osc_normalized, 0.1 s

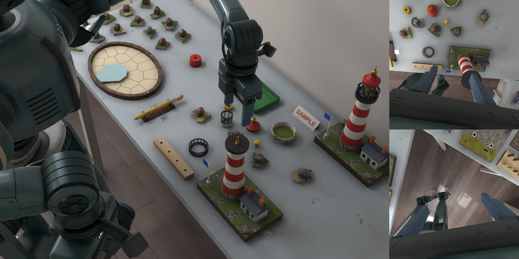R 347 -332 1176, 0 0 -100, 0 -100 0, 110. L 466 167 1056, 0 1 -100, 67 -74 -1, 68. Base. Camera 583 -626 1850, -18 66 -73, 97 26 -1

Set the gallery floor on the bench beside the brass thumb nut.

[0.000, 0.000, 0.000, 0.000, 0.000, 0.000, -1.00, 0.026, -0.097, 0.009, 0.006, 0.001, -0.049, -0.24, 0.000, 0.000, 0.000]
